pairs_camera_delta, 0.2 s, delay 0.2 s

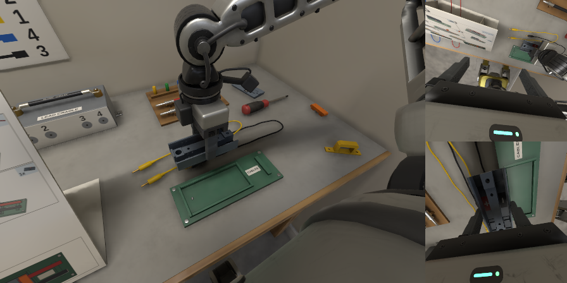R -19 3 391, 0 68 73, 45 65 -61, 58. L -209 -116 80, 0 68 73, 86 -37 34, 110. Base. Head -30 47. Camera 374, 0 -68 -73

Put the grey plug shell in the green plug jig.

R: position x=+12 y=+23 z=-18 grip=-10 | L: position x=+0 y=+0 z=+0 | head pan=+0.0 tilt=-0.1
